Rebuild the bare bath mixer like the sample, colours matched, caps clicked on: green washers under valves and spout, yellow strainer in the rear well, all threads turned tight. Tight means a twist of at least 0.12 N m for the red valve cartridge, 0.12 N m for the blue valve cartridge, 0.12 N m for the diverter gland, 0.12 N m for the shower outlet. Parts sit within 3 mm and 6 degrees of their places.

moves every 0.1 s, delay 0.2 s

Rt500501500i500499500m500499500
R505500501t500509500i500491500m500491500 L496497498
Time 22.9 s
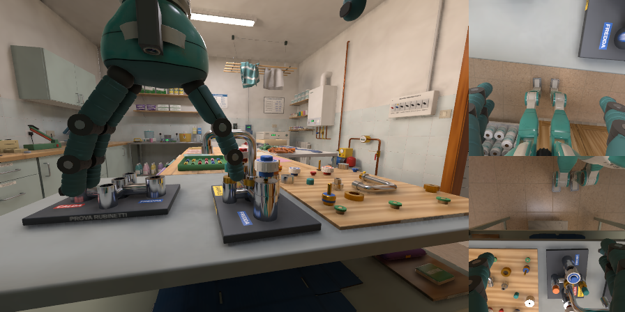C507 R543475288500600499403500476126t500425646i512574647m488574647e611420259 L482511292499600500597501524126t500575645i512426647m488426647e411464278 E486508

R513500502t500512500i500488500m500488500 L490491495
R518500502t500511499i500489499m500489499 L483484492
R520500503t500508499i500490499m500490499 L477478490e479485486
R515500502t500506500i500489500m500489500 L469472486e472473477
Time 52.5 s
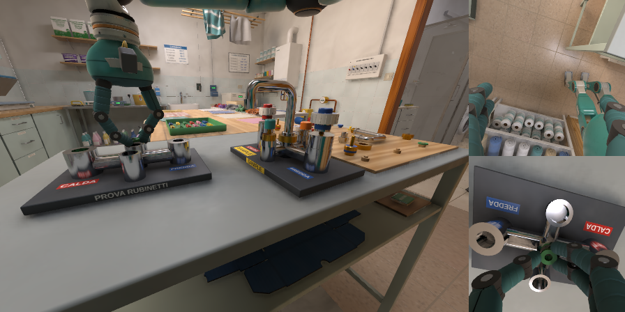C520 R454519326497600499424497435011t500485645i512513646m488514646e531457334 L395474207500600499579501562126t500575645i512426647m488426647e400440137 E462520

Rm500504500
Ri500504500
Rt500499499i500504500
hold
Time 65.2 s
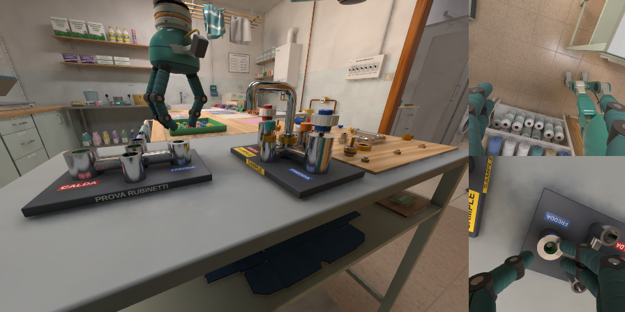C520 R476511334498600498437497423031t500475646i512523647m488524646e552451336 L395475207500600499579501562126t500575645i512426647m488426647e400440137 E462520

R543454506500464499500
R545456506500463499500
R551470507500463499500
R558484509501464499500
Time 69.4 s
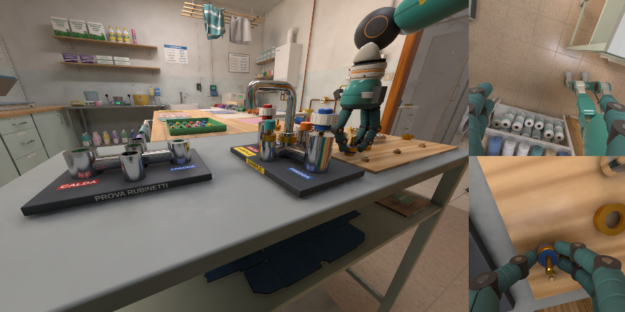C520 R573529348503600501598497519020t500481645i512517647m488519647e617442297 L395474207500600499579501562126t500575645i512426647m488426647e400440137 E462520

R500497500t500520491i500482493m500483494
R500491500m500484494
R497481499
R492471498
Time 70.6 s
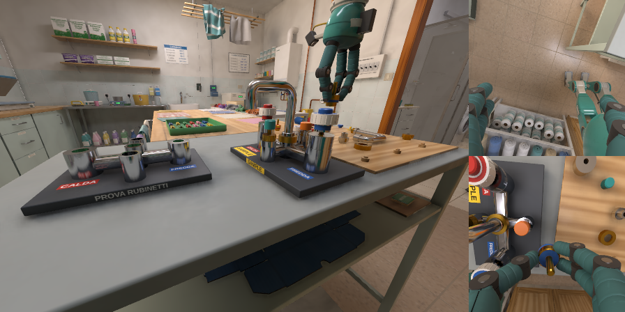C520 R552497346503600503580496560017t500483645i512516646m488518646e613442304 L395474207500600499579501562126t500575645i512426647m488426647e400440137 E462520

R450472494499463500500e461497532
R444486494499464500500
R440498493500464500500
R440508493500463500500
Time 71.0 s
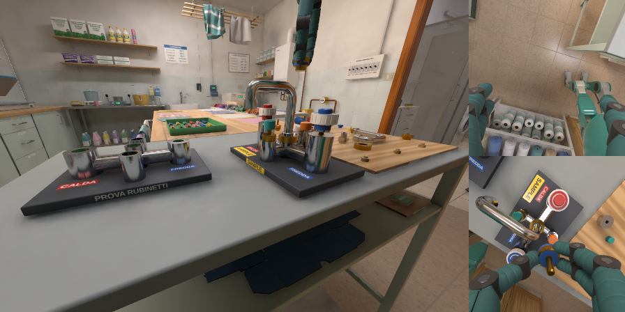C520 R531481344501600503535497594017t500483645i512516646m488518646e599442318 L395474207500600499579501562126t500575645i512426647m488426647e400440137 E462520

R443517494501463500500
R449528495501464500500
R453536495500464500500e464513514
R456540496500463501500
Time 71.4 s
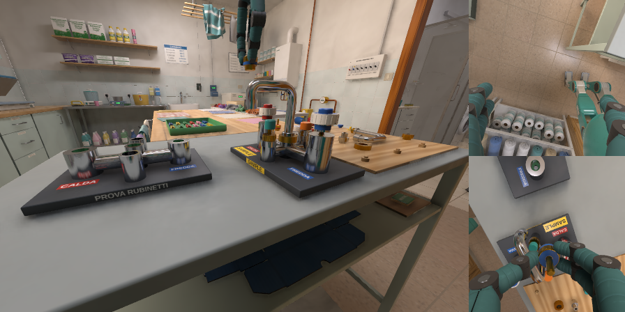C520 R505484341500600504479496598017t500483645i512516646m488518646e578443329 L395474207500600499579501562126t500575645i512426647m488426647e400440137 E462520

R458540496500463501500
R462538496500463500500
R468531497501467500500
R476523498501474501500
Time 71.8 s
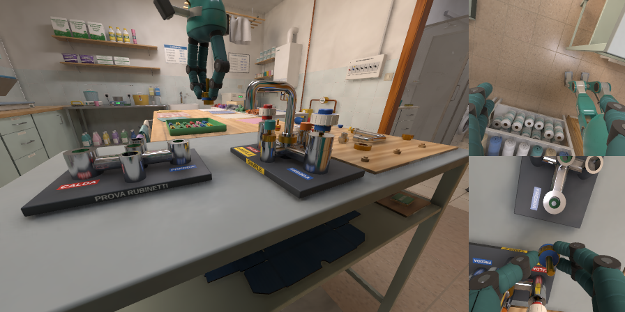C520 R486501339498600502431497572017t500483645i512516646m488518646e561451335 L395474207500600499579501562126t500575645i512426647m488426647e400440137 E462520

R485515498500483501500
R494506499
hold
R500499500
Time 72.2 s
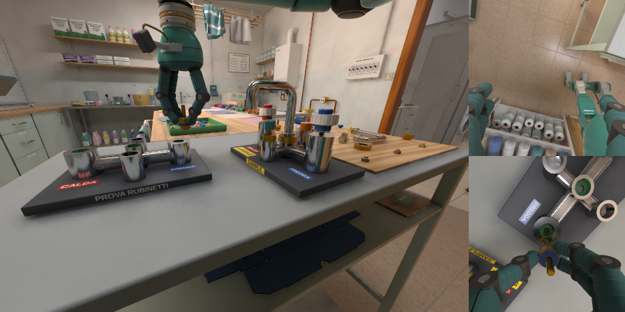C520 R475512338497600501408497539017t500483645i512516646m488518646e551457337 L395474207500600499579501562126t500575645i512426647m488426647e400440137 E462520

R500499500500500500500
hold
R500500500
R499502496501495501500
R497505488502486501500
R496507486502484501500
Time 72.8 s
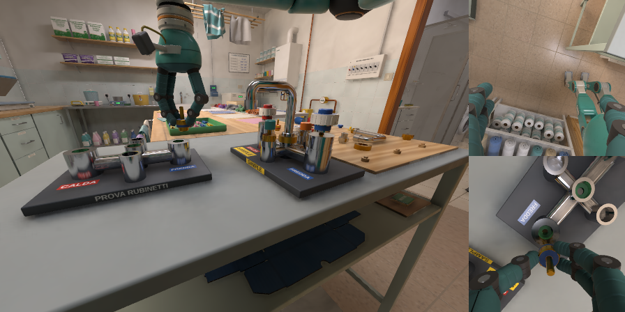C520 R474512338497600501408497538017t500483645i512516646m488518646e551458337 L395474207500600499579501562126t500575645i512426647m488426647e400440137 E462520

R497507490501489501500
R498506495500494500500e499500500
R499506498i500483493m500483493e499499500
R500505500
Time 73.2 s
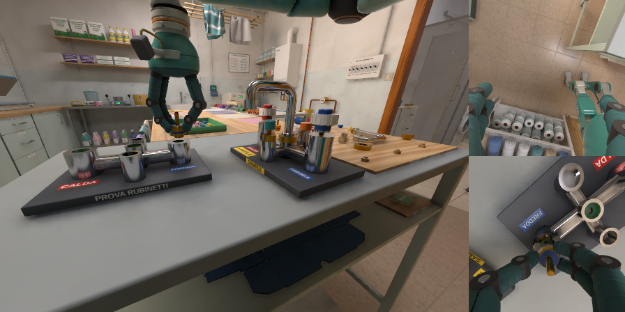C520 R473515333495600503402495520017t500483645i512516646m488518646e550459337 L395474207500600499579501562126t500575645i512426647m488426647e400440137 E462520

R500505500
R500503500500513501500
R500501499499536501500
R499501499499552500500
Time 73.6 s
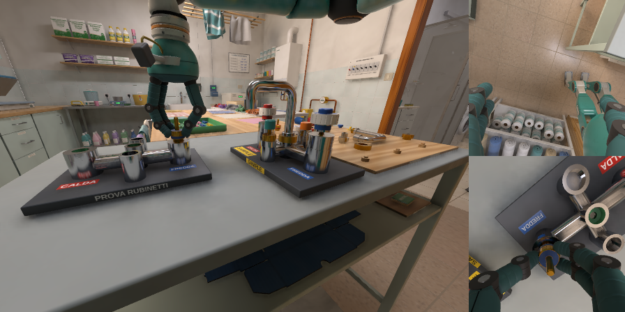C520 R473517333495600503402495518017t500483645i512516646m488518646e550459337 L395474207500600499579501562126t500575645i512426647m488426647e400440137 E462520

R499501499499557500500
R499501499500558500500e493496499
R499501500500558500500
R499501500500557500500
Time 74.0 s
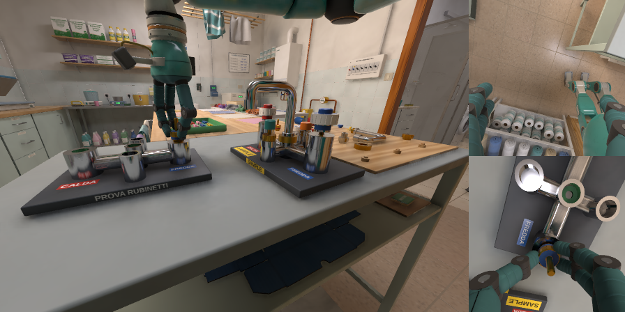C520 R472517332497600505435495575017t500483645i512516646m488518646e548459337 L395474207500600499579501562126t500575645i512426647m488426647e400440137 E462520

R499501500499557500500
R500501501499558501500
R500501501500558500500e496496499
R500501501500558500500
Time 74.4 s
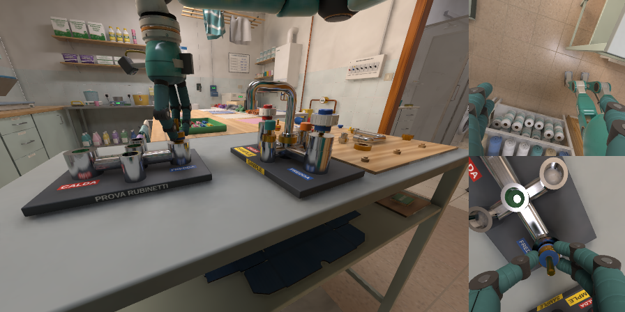C520 R472517332502600505515494599017t500483645i512516646m488518646e545458336 L395475207500600499579501562126t500575645i512426647m488426647e400440137 E462520

R501501501500558500500
R501501501499557500500
R501501501499557500500
R502501500500558500500e502496500
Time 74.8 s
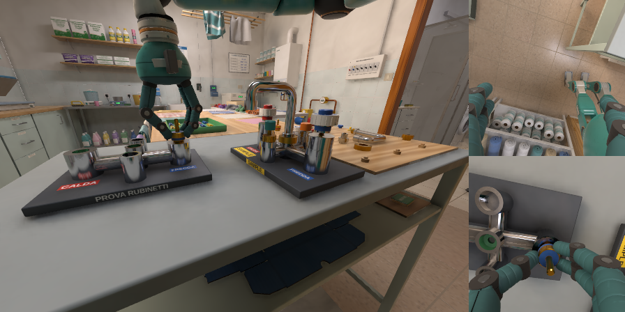C520 R471518333505600502585494552017t500483645i512516646m488518646e543457336 L395475207500600499579501562126t500575645i512426647m488426647e400440137 E462520

R502501500500558500500
R502501500499558500500
R502501500499557500500
R502501499499557500500
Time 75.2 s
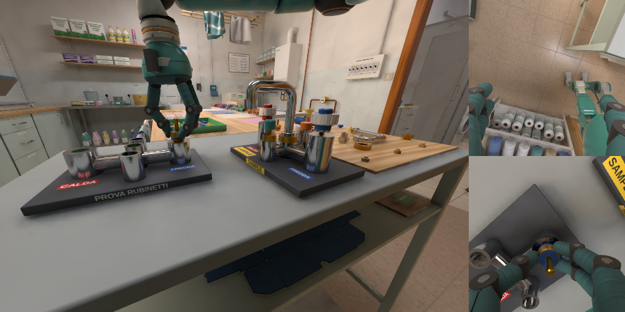C520 R472517333505600498595495469017t500483645i512516646m488518646e544456336 L395474207500600499579501562126t500575645i512426647m488426647e400440137 E462520

R502501499499558501500e508495500
R502501499499558500500
R502501498499557500500i500484494
R502501498500557500500
